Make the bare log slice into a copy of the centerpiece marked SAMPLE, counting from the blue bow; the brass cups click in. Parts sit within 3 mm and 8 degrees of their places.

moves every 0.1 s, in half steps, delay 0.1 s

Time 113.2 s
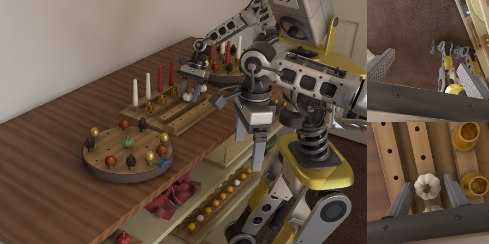C529 R511718685476591465419500558041e581625692 L538643469500600500483500599110e604602443

R500500500500500500460
hold
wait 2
R500470500
R499440498
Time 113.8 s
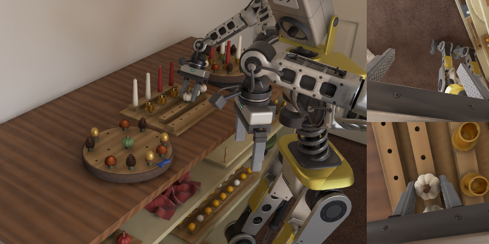C529 R511718684476591465418500558041e581625692 L538643469500600500483500599110e604602443

R495416496
R483408491e526484492
R457430476
R429460460
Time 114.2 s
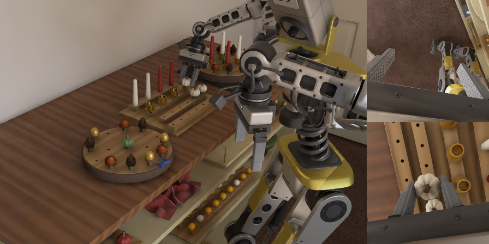C529 R509699683475591466419500558041e587620691 L538643469500600500483500599110e604602443

R415484447
R410496443
R412502442
R414502438
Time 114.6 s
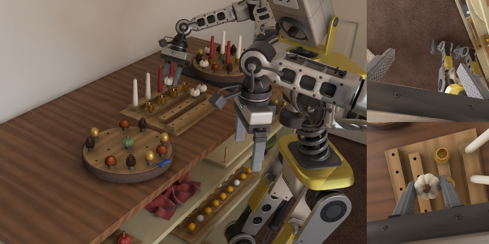C529 R488696669476591465418501558041e570627693 L538643469500600500483500599110e604602443

R415500436
R419502434
R421502430
R424500426
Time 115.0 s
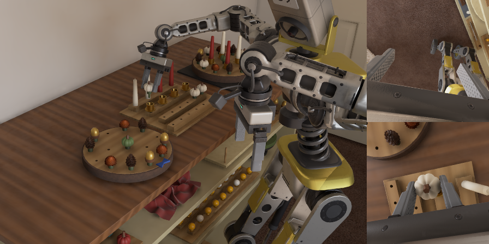C529 R472697656476591465418501558041e557636691 L538643469500600500483500599110e604602443

R425500425e419536468
R427500424
R430500420
R435504417
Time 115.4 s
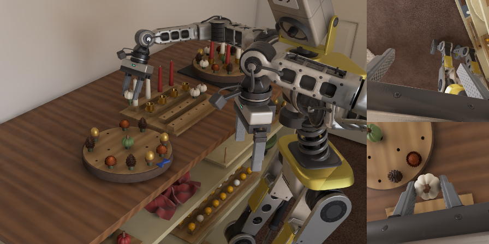C529 R454697637476591465418501558041e535646681 L538643469500600500483500599110e604602443

R437508418
R443514420
R456526435
R471532457
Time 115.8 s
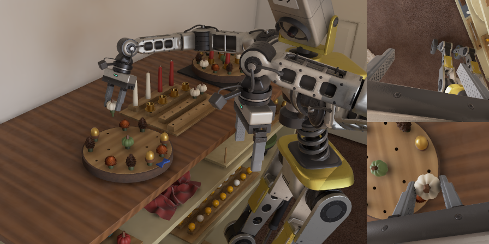C529 R443699621476591465418501558041e524650671 L538643469500600500483500599110e604602443

R486522480
R496508493500498500500
R500500500
hold
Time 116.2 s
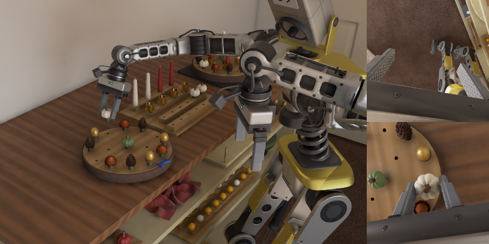C529 R440703617476591465418500557041e519652665 L538643469500600500483500599110e604602443

hold
hold
R500518500
R500534500
R500540500
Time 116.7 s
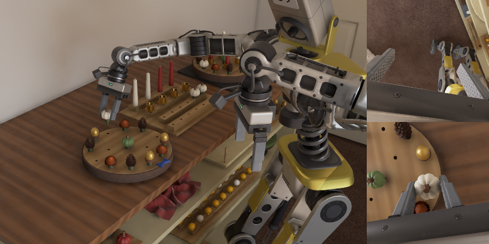C529 R440706617476591465418501557041e519653665 L538643469500600500483500599110e604602443

R498536501
R498528501499502503500
R500522500
R502518499500500500500
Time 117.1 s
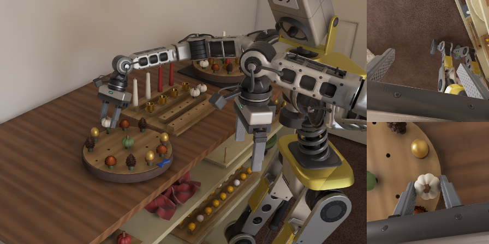C529 R440713617475590465418500558041e520656665 L538643469500600500483500599110e604602443

R500518500
R500518500
R500516500
hold
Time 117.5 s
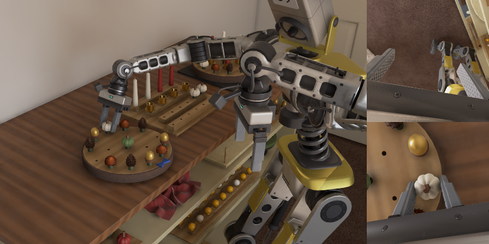C529 R440717617476590465418500558041e520658664 L538643469500600500483500599110e604602443

hold
hold
R500504500500500500511
hold
hold
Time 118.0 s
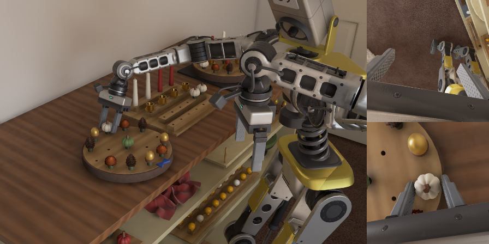C529 R440717617476590465418500558052e520658664 L538643469500600500483500599110e604602443

R500498500
hold
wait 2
R500468500
R505438504
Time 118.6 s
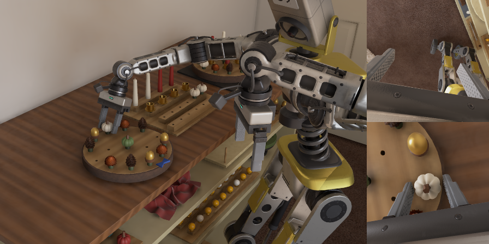C529 R440715617476590465418500558052e520657664 L538643469500600500483500599110e604602443

R526428517
R552438535500500500503
R573462551
R585486560
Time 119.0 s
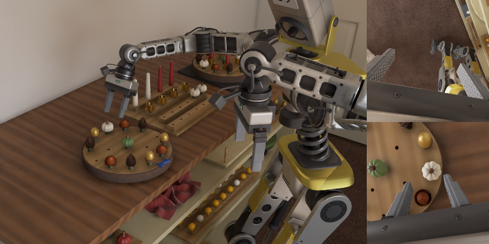C529 R450702624475590465418499558055e529651675 L538643469500600500483500599110e604602443

R588498565
R589502567
R587502568
R583502570
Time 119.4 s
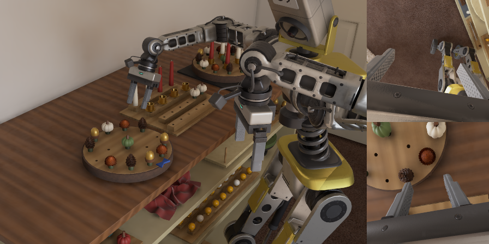C529 R467701637475590465418499558055e543645685 L538643469500600500483500599110e604602443

R583502573
R581504574
R579504575
R576502577
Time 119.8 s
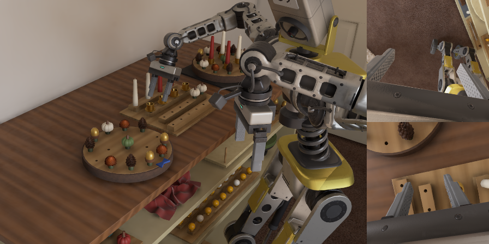C529 R485702654475590465418499558055e562633692 L538643469500600500483500599110e604602443

R575502579e572458498
R573504580
R571504581
R571504584501500497500
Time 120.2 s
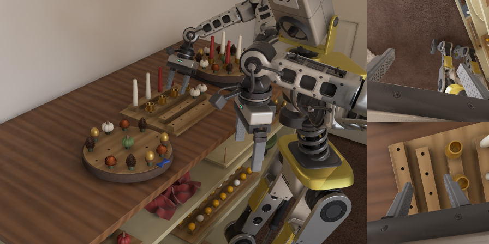C529 R503703674475590465418500558055e581621692 L538643469500600500483500599110e604602443

R568502583
R565502583
R554502571
R539502552
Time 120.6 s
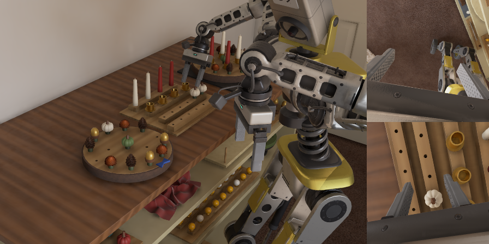C529 R516703691475590465418500558055e590619690 L538643469500600500483500599110e604602443

R520502528
hold
hold
hold
R500518500
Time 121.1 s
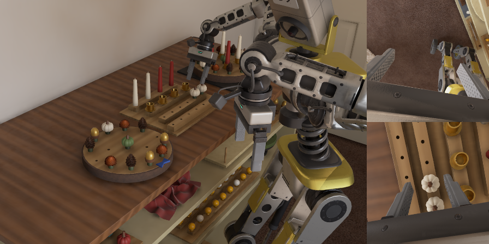C529 R519703695476591465418500558055e591619690 L538643469500600500483500599110e604602443

R500536500500502500500
R500546500
R498548501
R498546501
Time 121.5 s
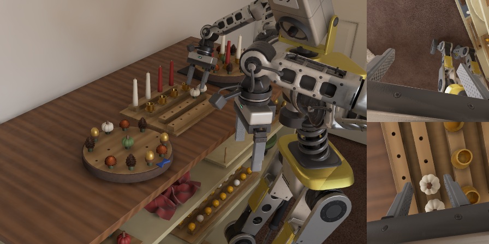C529 R519711695475591465419500559055e587622691 L538643469500600500483500599110e604602443

R500538500
R502524499
R500510500
hold
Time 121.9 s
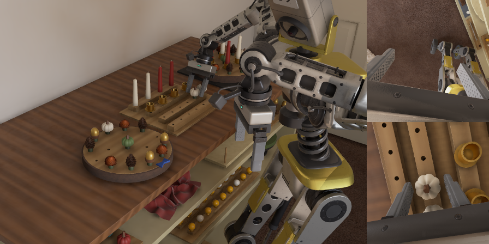C529 R519718695475591465419500558055e585624692 L538643469500600500483500599110e604602443

hold
R500500500500500500460
R500500500500500500460
R500500500500500500460
